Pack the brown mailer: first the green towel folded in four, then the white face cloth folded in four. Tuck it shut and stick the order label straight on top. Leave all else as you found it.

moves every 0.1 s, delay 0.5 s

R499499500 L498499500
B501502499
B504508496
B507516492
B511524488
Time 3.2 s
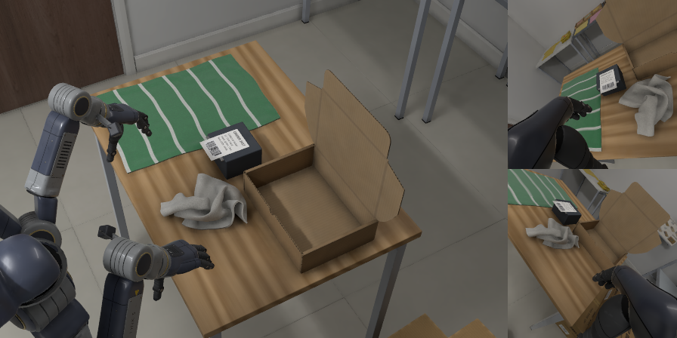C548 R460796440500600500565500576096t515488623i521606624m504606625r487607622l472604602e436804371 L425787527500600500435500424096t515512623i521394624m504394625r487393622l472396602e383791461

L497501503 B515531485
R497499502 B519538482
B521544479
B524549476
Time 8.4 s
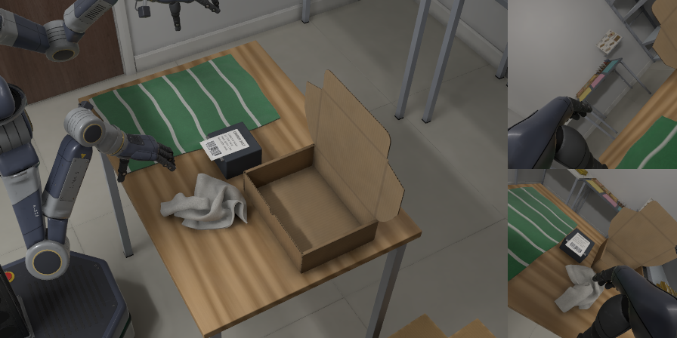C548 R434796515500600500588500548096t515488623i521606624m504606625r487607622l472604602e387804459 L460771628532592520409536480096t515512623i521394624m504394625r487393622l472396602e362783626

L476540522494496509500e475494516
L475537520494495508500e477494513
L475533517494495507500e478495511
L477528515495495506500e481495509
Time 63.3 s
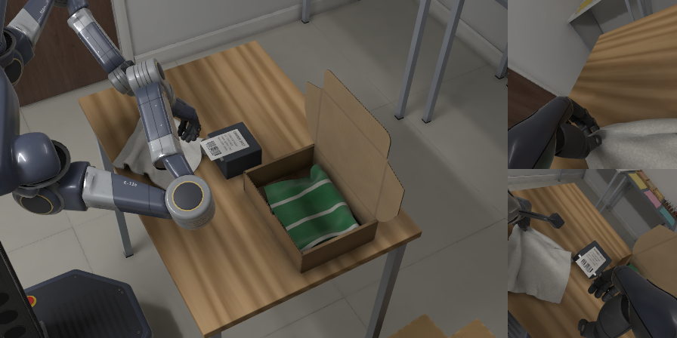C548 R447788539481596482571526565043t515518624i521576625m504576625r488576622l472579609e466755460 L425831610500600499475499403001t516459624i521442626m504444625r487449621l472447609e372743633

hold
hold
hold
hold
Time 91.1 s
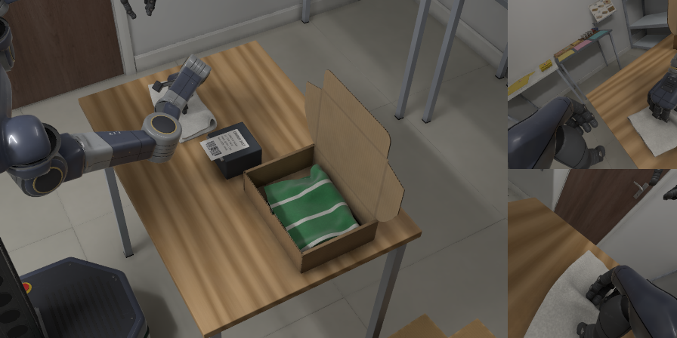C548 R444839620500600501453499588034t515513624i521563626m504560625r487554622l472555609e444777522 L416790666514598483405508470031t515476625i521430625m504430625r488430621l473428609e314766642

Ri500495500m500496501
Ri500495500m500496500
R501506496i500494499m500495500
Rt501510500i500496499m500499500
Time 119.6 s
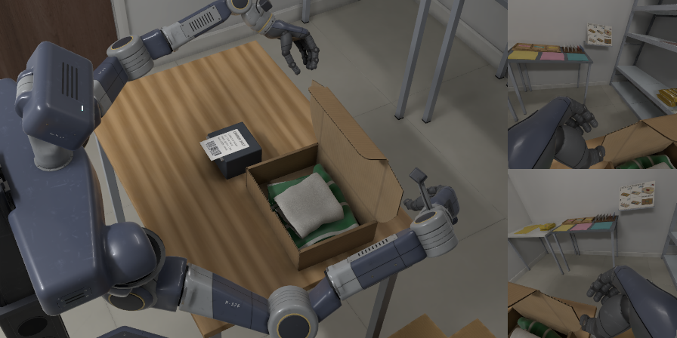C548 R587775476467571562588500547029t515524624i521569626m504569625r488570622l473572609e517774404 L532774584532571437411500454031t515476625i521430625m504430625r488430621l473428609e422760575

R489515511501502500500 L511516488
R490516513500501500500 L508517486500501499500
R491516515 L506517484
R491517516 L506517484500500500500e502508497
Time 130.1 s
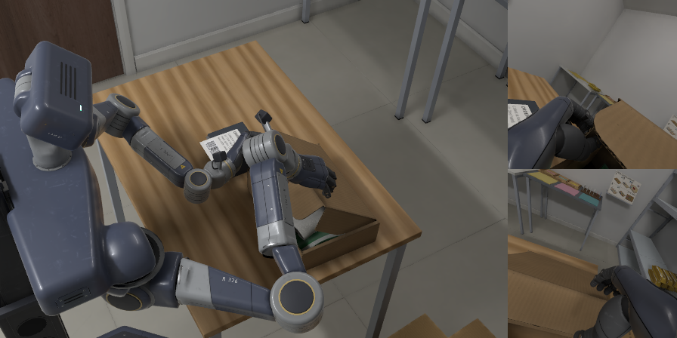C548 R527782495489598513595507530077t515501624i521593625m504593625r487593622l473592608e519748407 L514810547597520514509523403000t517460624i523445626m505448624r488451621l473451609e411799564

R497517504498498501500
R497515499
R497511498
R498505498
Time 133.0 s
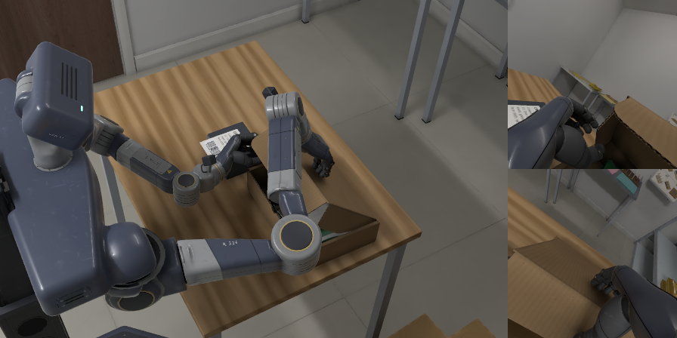C548 R527790511478597489587525542083t515498624i521596625m504596625r487595622l473593608e519749427 L504809542597521513508523403026t515473625i521433626m505433625r487432621l472431609e395812554

L466482529t500503500i500497500m500497500r500497500l500497500e448477502
L472484524t500509500i500492500m500492500r500492500l500492500e459474503
Rm500499500 L480488517t500513500i500487500m500487500r500487500l500487499e473477504
L490493508t500515500m500486500l500486499
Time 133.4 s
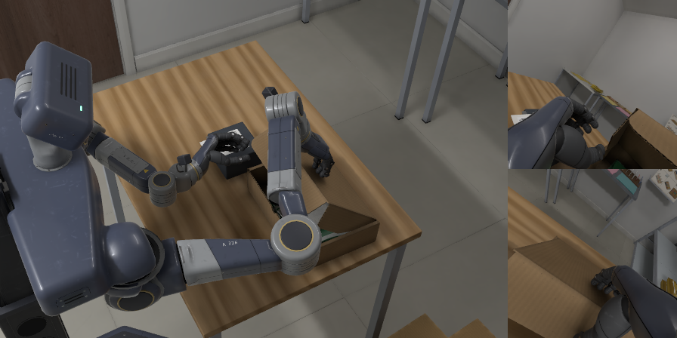C548 R527790511478597489587525542083t515498624i521596625m504596626r487595622l473593608e519749427 L490806544597521513508523403028t515474625i521432626m504431626r487431621l473429609e381806559

hold
L500499499
Rm500498500
hold
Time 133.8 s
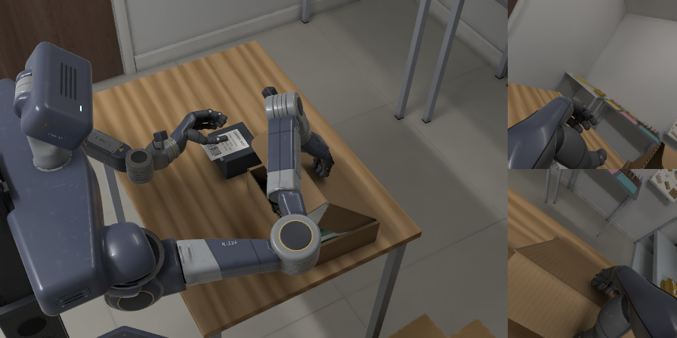C548 R527790511478597489587525542083t515498624i521596625m504597626r487595622l473593608e519749427 L477799556597521513508523403045t515483625i521423626m504423626r487423622l472421609e362795560

hold
hold
L500499499
Rm500498499
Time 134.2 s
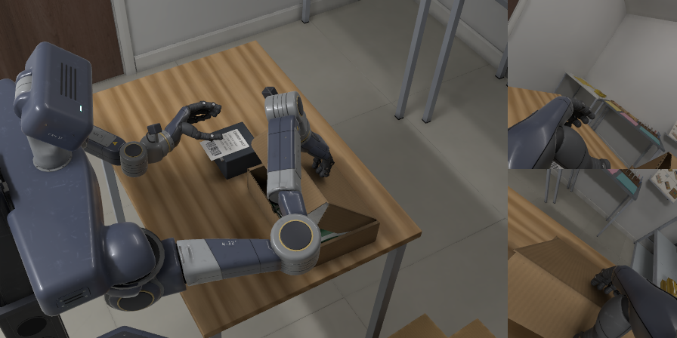C548 R527790511478597489587525542083t515498624i521596625m504596625r487595622l473593608e519749427 L476798557597521513508523403070t515496625i521411626m504411626r487411622l472409608e361794560

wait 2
R497503497501500497500m500498500l499503499e501499495
R494507496503501493500i500499500r500499500l499502499e501499493
R491512495505501490500t500505501i500497501m500497501r500494500l500497501
R489516493506501487500t500508501i500495501
R489517494507501485500
R491517494507501485500m500497500
R493517495507500485500
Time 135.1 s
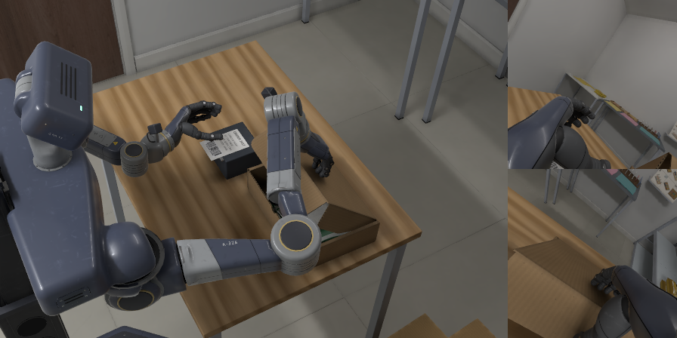C548 R526791510481598490588521542082t515498624i521596625m504595624r487595622l473594607e519748425 L476798558597521513508523403070t515496625i521411626m504411626r487411622l472409608e361794560

R495516496507500484500t501503500i499497500m500497500r500499500e501505497
R496514497507500484500t501503500i499497500l500499500e500504502
R497514498507500485500t500504500r500498500
R498513498507500486500t500504500i500498500m500499500r500497500l499498501
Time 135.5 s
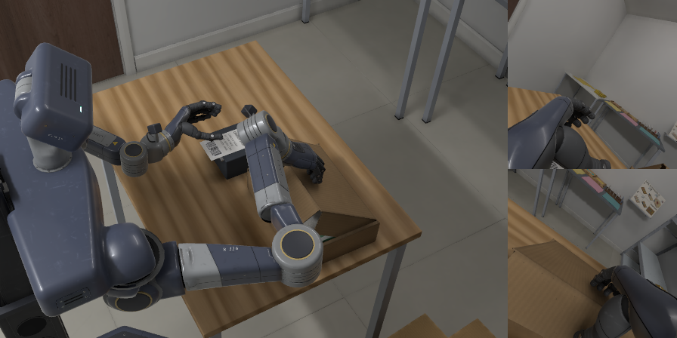C548 R523798509502600500591498542076t515502625i521593626m504593625r487590622l473591608e520752421 L476798557597521513508523403070t515496625i521411626m504411626r487411622l472409608e361795560

R499511499507500486500t500504500i500498500m500498500l499498501
R500510499506500486500t500504500i500498500r500498500
R500510499506500487500t500504500i500497500m500498500r500498500l500497500e498508510
R500509499506501488500t500504500m500498500r500497500
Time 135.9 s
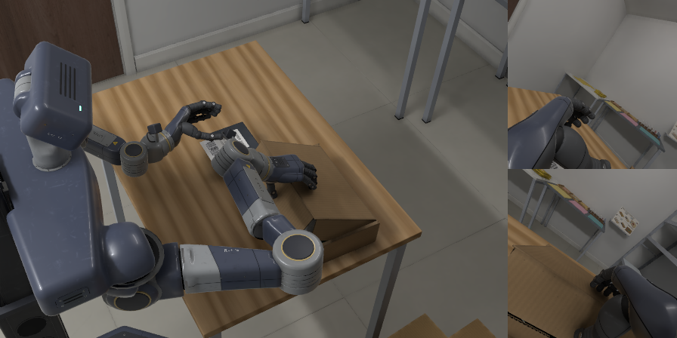C548 R521804508525596511587473541070t515505625i521590626m504590625r487589622l473590609e520754421 L476798557597521513508523403070t515496625i521411626m504411626r487411622l472409608e362794560

R501508499505501488500i500497500m500498500l500498500
R501510499505500488500t501504500i500497500m500497500r500497500l500498500
R500511499505500488500t501504500i500497500m500497500
R499511499504500490500t500504500i500496500m500497500r500499500l500498500
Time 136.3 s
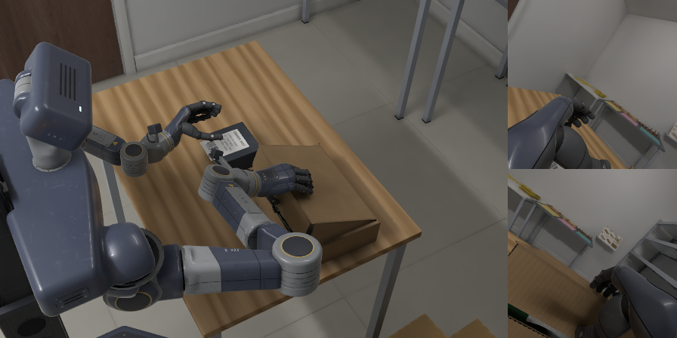C548 R522808508544588520579452538066t515508625i521589626m504589625r487586622l472588610e519759424 L476798557597521513508523403070t515496625i521411626m504411626r487411622l472409608e362794560

R499509499503500493500t500505500m500497500r500499500l500498500e497507509
R499506498502500496500i500496500l500498500
Rt500505500i500495500m500497500l500498500
Rm500496499r500498500l500498500 L500500499
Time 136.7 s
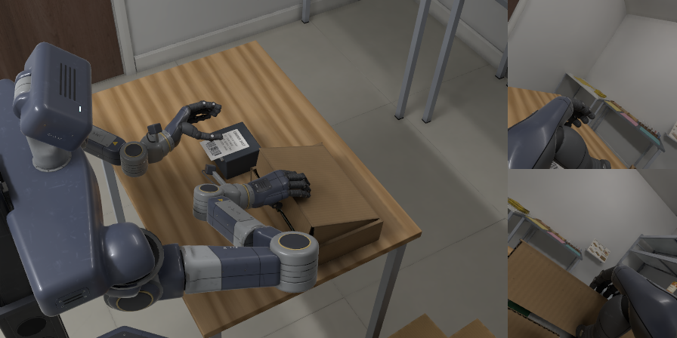C548 R522812508558577527570436533061t515510625i521586626m504586625r487584622l472585609e518764428 L476798558597521513508523403070t515496625i521411626m504411626r487411622l472409608e362794560

Ri500494499m500495499
Rt500503499
R501501499499501503500
R500501499498500505500i500497500m500497500
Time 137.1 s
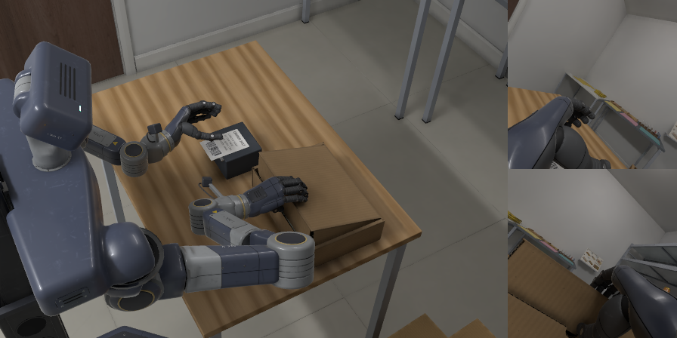C548 R522814508564570530564429530057t515513625i521585626m504585625r487584622l473582609e517766430 L476798558597521513508523403070t515496625i521411626m504411626r487411622l472409608e362794560

R500500499496500508500t500501500i500500501m500500501r500501500
R500499498495500511500t500500501i500501500m500501500r500501500
R500498498495500512500t500498501i500502500m500502500r500502500l500501500
R499499498494500512500t500499501i500501500m500501500r500501500e503490491
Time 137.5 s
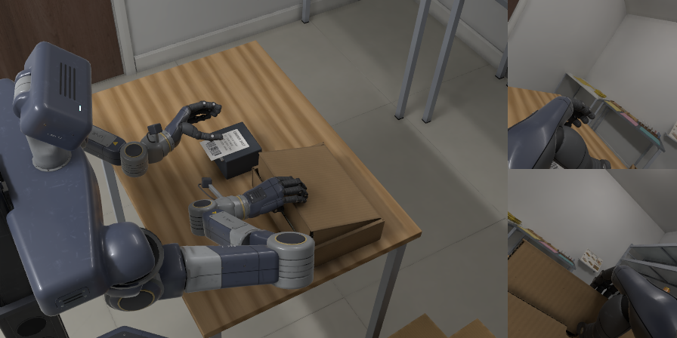C548 R522815508564571530564430531055t515514624i521583625m504584625r487583622l473581609e517766430 L476798558597521513508523403070t515496625i521411626m504411626r487411622l472409608e362794560

R498501498494500513500t500498500i500501500m500501500r500502500l500502500
R497502498494500514500t500496500i500503500m500503500r500504500l500504500
R496504497493500515500t500492500i500507500m500506500r500507500l500508500
R494505496493500515500i500507500m500506500e502496492
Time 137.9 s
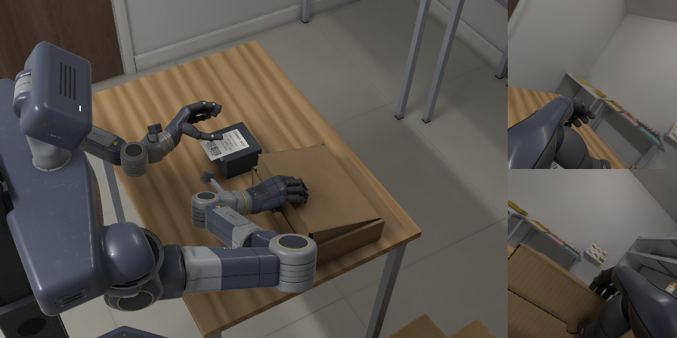C548 R521815508554581525573441534056t515514625i521584625m504584625r487583622l473581609e518764426 L476798557597521513508523403070t515496625i521411626m504411626r487411622l472409608e362794560

R494507496493500515500t500495499i500505500m500505500e501496495
R495509496493500515500l500503499e501499494
R496510497495500513500m500499501
R496509498496500509500i500499500m499497501
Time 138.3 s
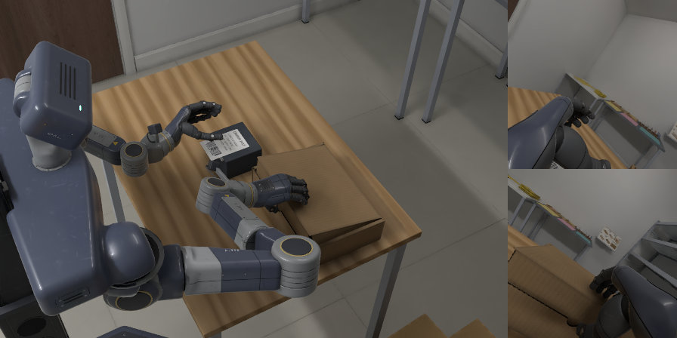C548 R519816507536592517583460539063t515510625i521588625m504589625r487586622l473584609e519761423 L476798558597521513508523403070t515496625i521411626m504411626r487411622l472409608e362794560

R497507498498500505500i500497500m500495501
R498505499499500503500i500496500m500494500
Rm500493500
Rm500493500
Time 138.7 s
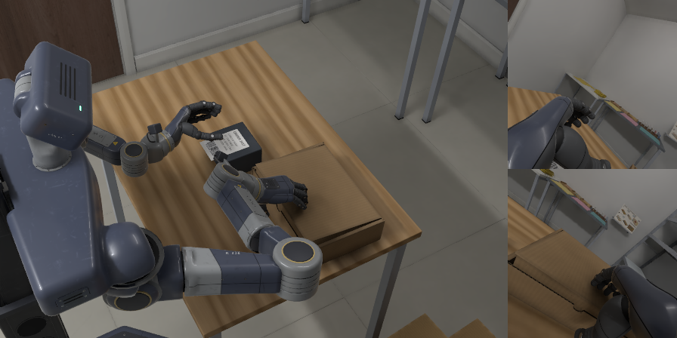C548 R516819505515599507589484542076t515504624i521595625m504597625r487591622l473591609e519761420 L476798558597521513508523403070t515496625i521411626m504411626r487411622l472409608e362794560

Rm500493500
Rm500492500
R499500498500500500500t500495500i500504500m500497501r500504500l500504498
R498493498502499497500i500505500
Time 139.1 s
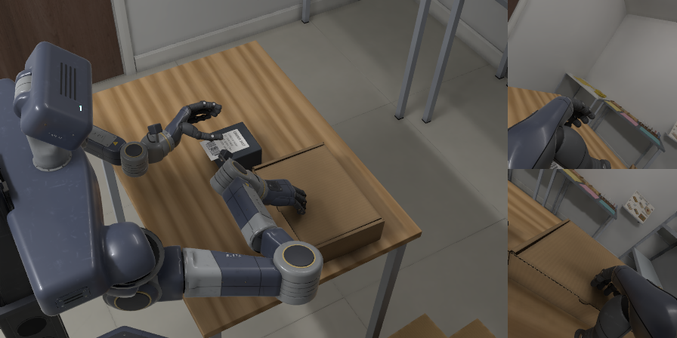C548 R516822505508600504590491542074t515504624i521591625m504596625r487591622l473592608e519762420 L476798557597521513508523403070t515496625i521411626m504411626r487411622l472409608e362794560

R498485498503499494500i500503500l500503499
R499480499504500492500t500494500i500506500m500507500r501506500l500503499e501489501
R499481499504500492500l500503499
R499488499503499495500l500503499
hold
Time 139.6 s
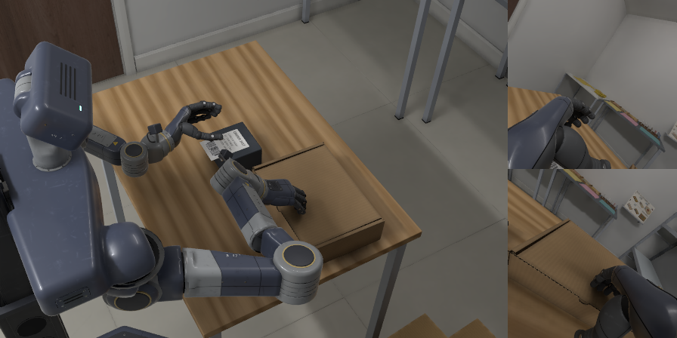C548 R515821505510599505590489543077t515501624i521594625m504592625r487594622l473595607e519761420 L476798558597521513508523403070t515496625i521411626m504411626r487411622l472409608e362794560

R500499499m500501500
hold
hold
Rt501499500i500501500r500499500
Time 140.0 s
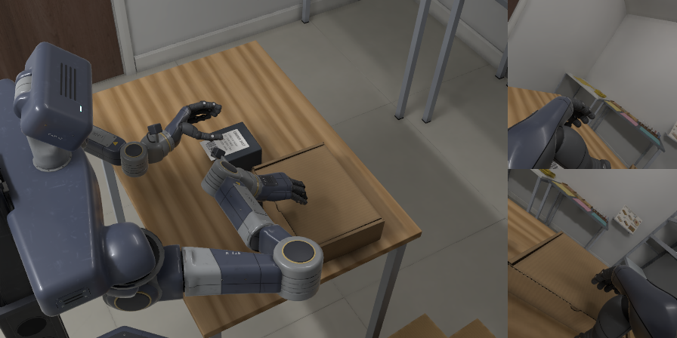C548 R515814505520597510587477543089t514495624i521600625m504598626r488599622l473598605e520758420 L476798558597521513508523403070t515496625i521411626m504411626r487411622l472409608e362794560

Rt501497500i501503500m501503500r499481498l500494502
Rt500495499i502505499m502505500r501452482l503468502
Rt500495499i502504499m502506500r502445458l506444482
Rt500496499i502502499m502505500r502464451l506450456
Rr501487466l502476454
Rr501498487l500498473
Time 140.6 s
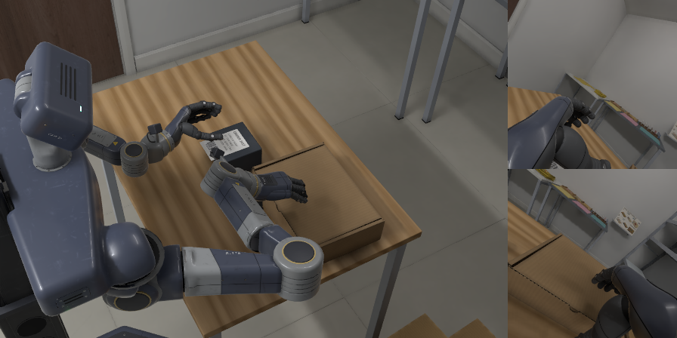C548 R515814505520597510587477543092t515493624i521601625m504600626r488595622l473596606e520758420 L476798558597521513508523403070t515496625i521411626m504411626r487411622l472409608e362794560

Rr500500497l500501491
Rt500509502i500499500m500496500r500500496l501500496
R498498501501500497500t500512502i500491500m500488500r500500496
R496497504504500493500t500513501
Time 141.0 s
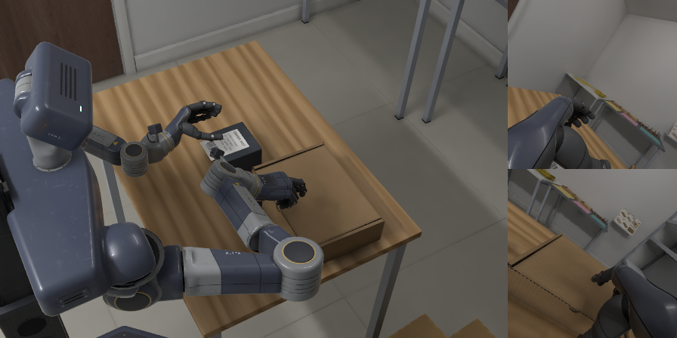C548 R515814505520597510587477543096t515488623i523602625m506606626r490541573l479537570e520758420 L476798558597521513508523403070t515496625i521411626m504411626r487411622l472409608e362794560

R494496507506499488500t500511500m500489500
R493494509507498485500t500509500i500493499m500489500
R492494510508498484500t500511500i500491500m500489500e497501520
R493495510509498484500t500511500i500490500m500488500e495503522
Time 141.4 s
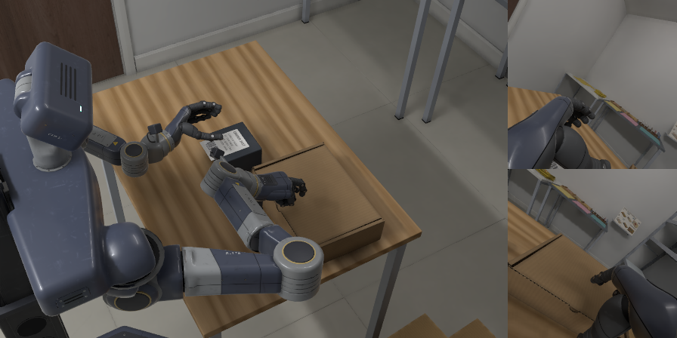C548 R515813505522597511587475543090t515495625i523598627m506602626r490540567l479539560e520758421 L476798557597521513508523403070t515496625i521411626m504411626r487411622l472409608e362794560

R493495511509499483500t500509500i500490500m500488500e494505525
R493495510508499484500t500509500i500489500m500493500
R495496508506499487500t500506499i500497499m500496499r500500499
R497497505504499491500t500500499i500497500m500497500
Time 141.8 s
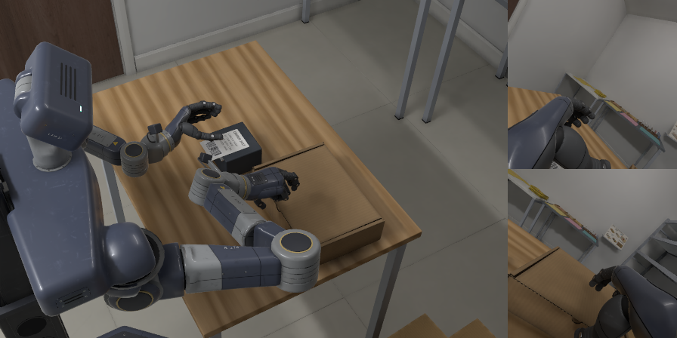C548 R513811510541589522579454541064t515508625i523587626m506587626r490540567l479539559e519759428 L476798558597521513508523403070t515496625i521411626m504411626r487411622l472409608e362794560

R498498501502499495500t500503499i500496499m500497499
Rt501514498i500490499m500492498r500501498l500500498
Rt500503500i500498500m500498500r500501500l500500501
Rt501510498i500496499m500495499r500501498l500500499
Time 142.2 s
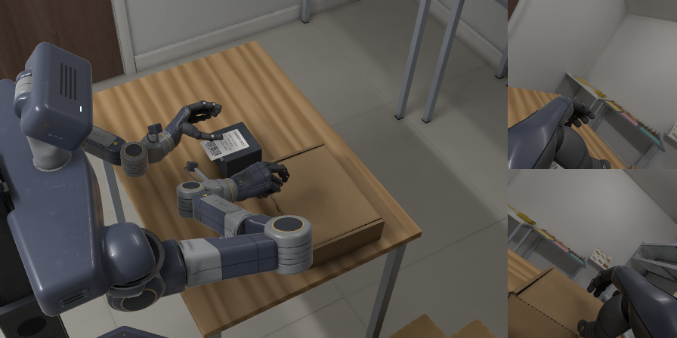C548 R512808515559574532565433536042t515519625i523575626m506576626r490540566l479539559e516761437 L476798558597521513508523403070t515496625i521411626m504411626r487411622l472409608e362795560

Rt499493501i500504500m500503501r500500501l500500501 B500501500
B498506500
Ri500504501 B494517499
B489529497
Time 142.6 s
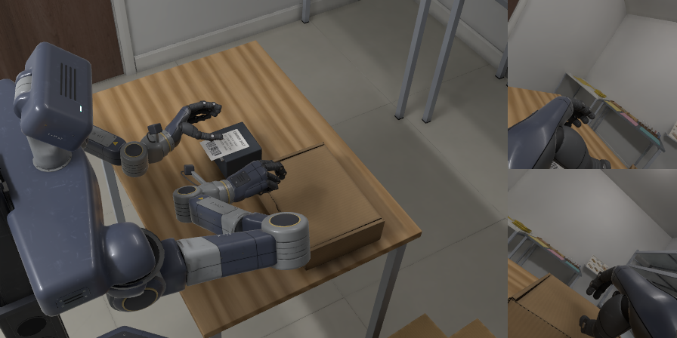C548 R511808515562571534561429535027t516527623i523569625m506570624r490540565l479539558e515762439 L476798558597521513508523403070t515496625i521411626m504411626r487411622l472409608e362794560

B485539496
B482547496
B479553495
B478557494
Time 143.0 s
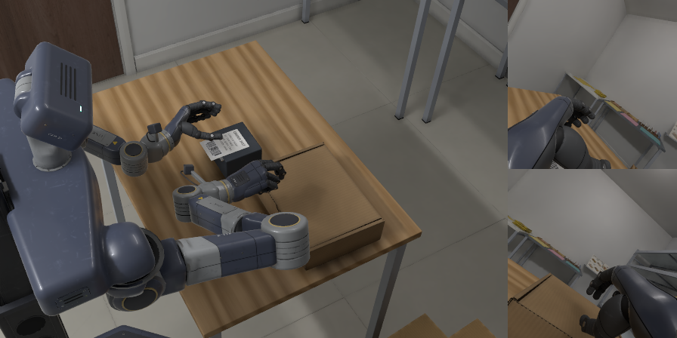C548 R510808517562571534562429535036t515521624i523573625m506573625r490540566l479539559e513762441 L475798559597522513508524403070t515496625i521411626m504411626r487411622l472409608e359795562

B478559495
B479557495
R500500500 B480553495
B482547496
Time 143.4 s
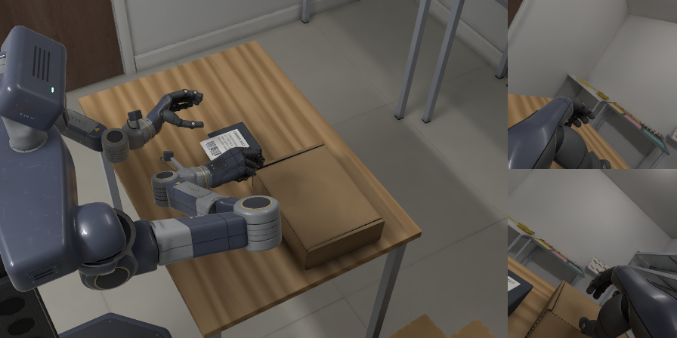C548 R493808530562571533562429534037t515521624i523573625m506573625r490540566l479539559e496762453 L459798572597521512507523403070t515496625i521411626m504411626r487411622l472409608e344794577

B485539497
B489529497
B493518498
hold
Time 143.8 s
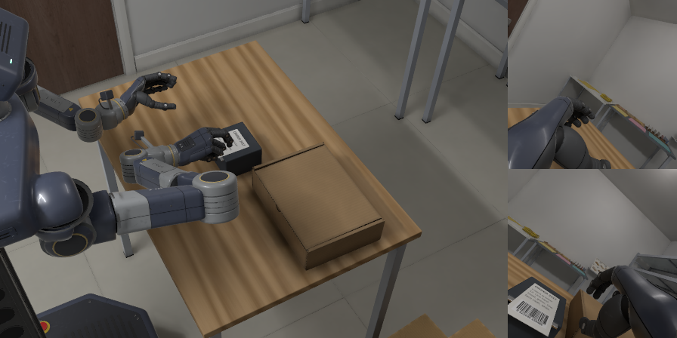C548 R474808547563571532562429533037t515521624i523573625m506573625r490540566l479539559e476762469 L440798590597521510505523403070t515496625i521411626m504411626r487411622l472409608e326795595

hold
R501499497501500500500
R499499499
hold
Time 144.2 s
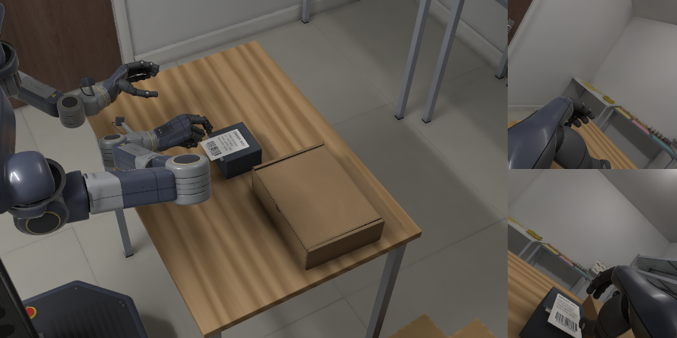C548 R464808555563571531563429533037t515521624i523573625m506573625r490540566l479539559e465762478 L430798599597521509504523403070t515496625i521411626m504411626r487411622l472409608e317795605

hold
hold
hold
R500500498
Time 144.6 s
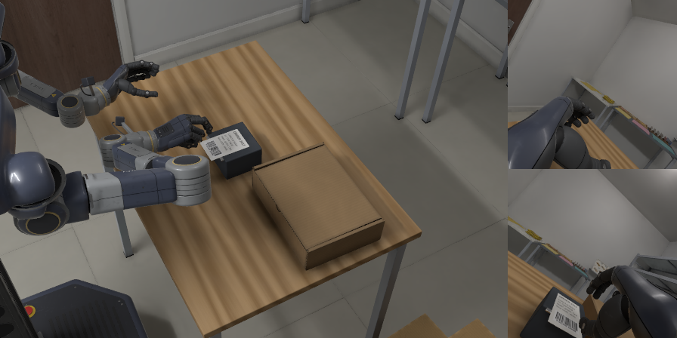C548 R465808554563571532563429532037t515521624i523573625m506573625r490540566l479539559e465762478 L431798598597521509504523403070t515496625i521411626m504411626r487411622l472409608e316795605

R499504498501500499500
R498509499501500498500
R497516499502500497500
R497522498502501495500t500501500
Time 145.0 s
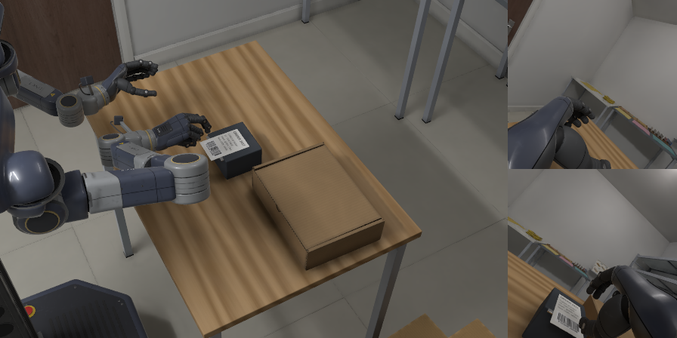C548 R464808555563570532563429532037t515521624i523573625m506573625r490540566l479539559e465762478 L430798598597521509504523403070t515496625i521411626m504411626r487411622l472409608e316794605

R496525498503501495500i500499500e492519512
R496524499503500495500e492517511
R497518499502500496500e493517506
R498512498501501498500e496515500
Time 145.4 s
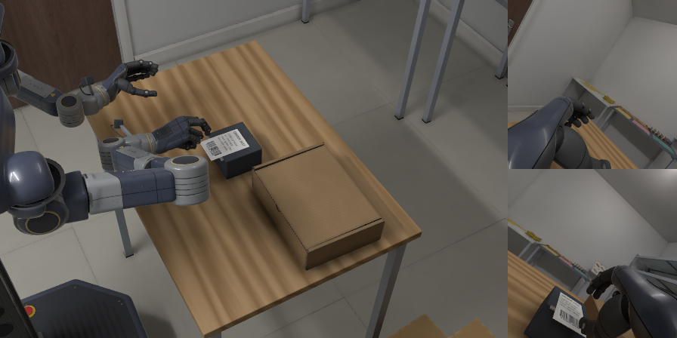C548 R463812555565568533561427531037t515521624i523573625m506573625r490540566l479539559e464766479 L431798598597521509504523403070t515496625i521411626m504411626r487411622l472409608e316794605

R499506498e498509498
hold
hold
hold
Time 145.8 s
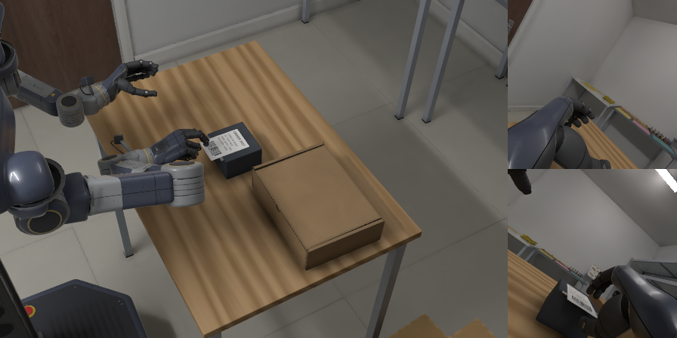C548 R462822555570562535555422528036t515521624i523572625m506573625r490540566l479539559e461774483 L431798598597521509504523403070t515496625i521411626m504411626r487411622l472409608e316794605

R504499501
R508499503t501505500i500498500m500498500r500500499l500500499e502503494
R513500505t500501500r500500501l500500501
R516500506t500503500r500500499l501500500
R514499506t500499500m500501500r500500501l500500501
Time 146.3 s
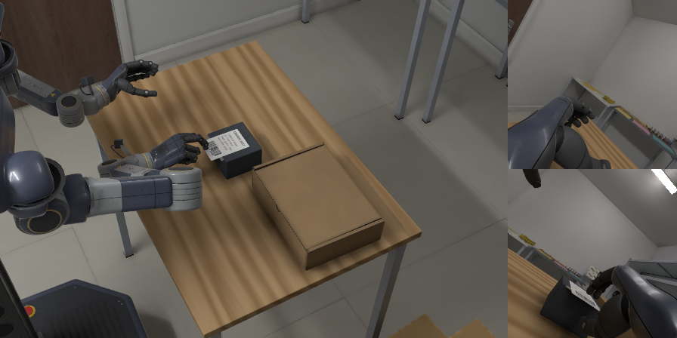C548 R462823555571562535555421527036t515521624i523572625m506573625r490540566l479539559e460776483 L431798598597521509504523403070t515496625i521411626m504411626r487411622l472409608e316794605

R510499504m500499500
R505499501
hold
hold
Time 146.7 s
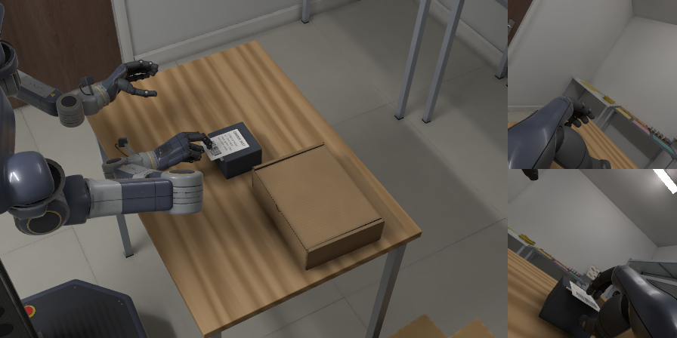C548 R467824557571562534555421527032t515524624i523571625m506571625r490540566l478539559e461776481 L431798598597521509504523403070t515496625i521411626m504411626r487411622l472409608e316795605

Rt500503500i500496500m500496500
Rt500504500i500495500
Rt500504500i500495500m500496500
Rt500504500i500495500m500496500
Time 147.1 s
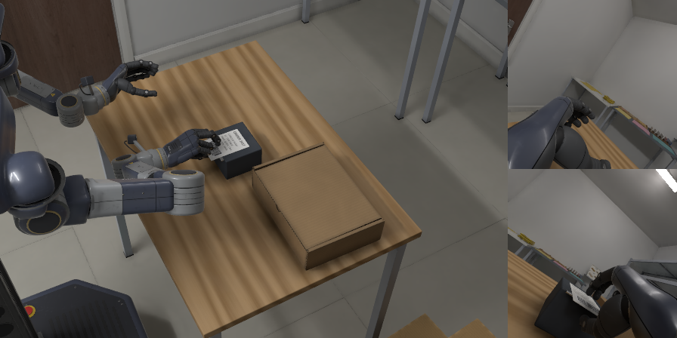C548 R471823559571562535555421527032t515523624i523570625m506570625r490540566l478539560e462776480 L431798598597521509504523403070t515496625i521411626m504411626r487411622l472409608e316795605

Rt500504500i500495500m500496500
Ri500495500m500496500
Rt500504500i500495500m500495500
Ri500495500m500496500
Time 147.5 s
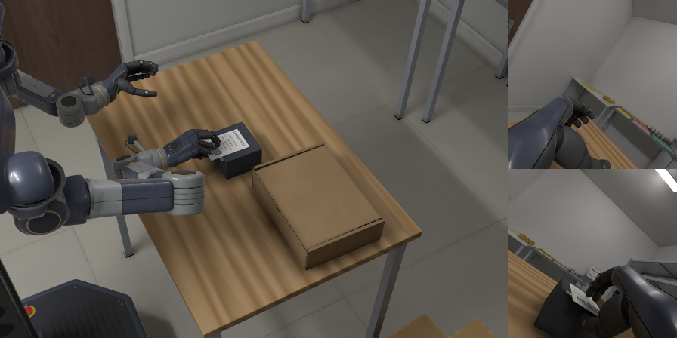C548 R471823559571562535555421527024t515527624i523566625m506566625r490540566l478539560e462776480 L431798598597521509504523403070t515496625i521411626m504411626r487411622l472409608e316795605

Rt500504500i500495500m500495500
Rt500504500i500495500m500495500
Rt500504500i500494500m500495500
Rt500504500i500499500m500495500
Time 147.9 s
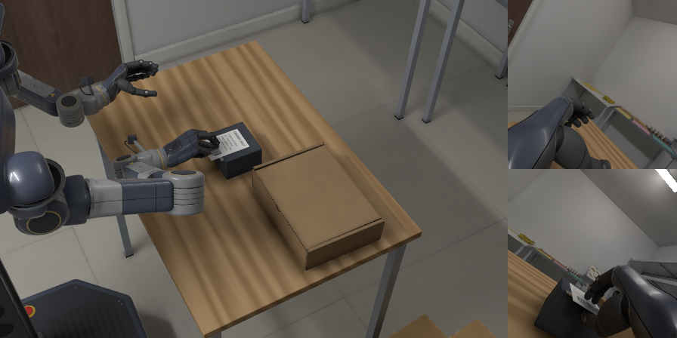C548 R471823559571562535555421527015t515531624i523560625m506561625r490540566l478539560e462776480 L431798598597521509504523403070t515496625i521411626m504411626r487411622l472409608e316795605

Rt500502499i500498499m500499499
Rt500506498i499496498m500497498r500500498l501500499
Rt501509497i499493497m499495497r500500497l501500497
Rt501509497i498493497
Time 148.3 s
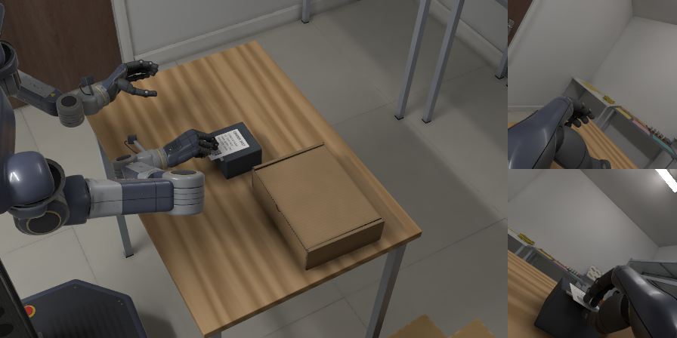C548 R471823559571562535555421527006t515535624i524555626m506556625r490540566l478539560e462776480 L431798598597521509504523403070t515496625i521411626m504411626r487411622l472409608e316795605

Rm499494497r500500497l501500497
Rt501505498r500500497l501501497
R499501499i499493498
Rr500500497l500500498
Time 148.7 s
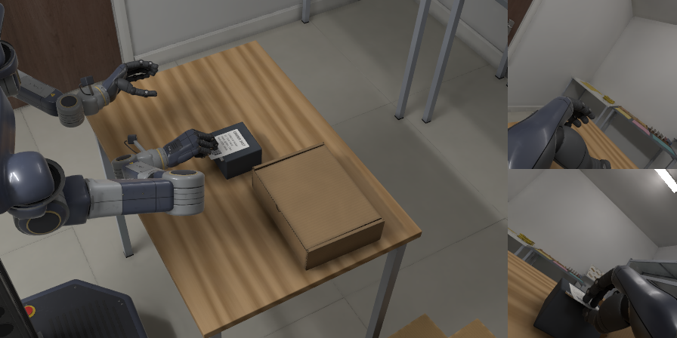C548 R471823559571561535555421527002t515538623i524554626m506556625r490540565l479539559e462776480 L431798598597521509504523403070t515496625i521411626m504411626r487411622l472409608e316795605

Rl500500498
Rr500500497l500500498
R498497499r500501497l500501498
R498492499t500505499
